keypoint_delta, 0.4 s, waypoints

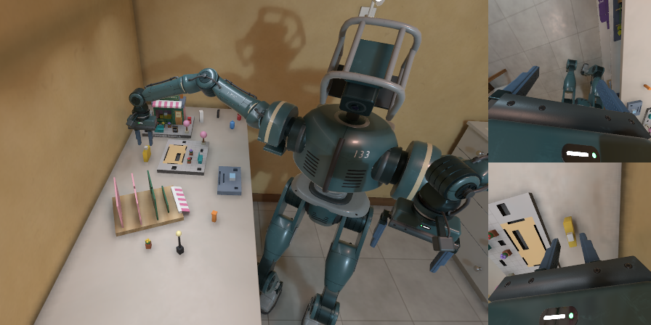R -376 754 1102, 1 100 -3, -100 1 0, 38. L 379 514 395, 0 100 0, -88 0 47, 110. Base. Camera 1624, 5 60 80, 100 -7 0

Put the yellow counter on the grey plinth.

R500505496499501509499501509 L500500500 B500500500
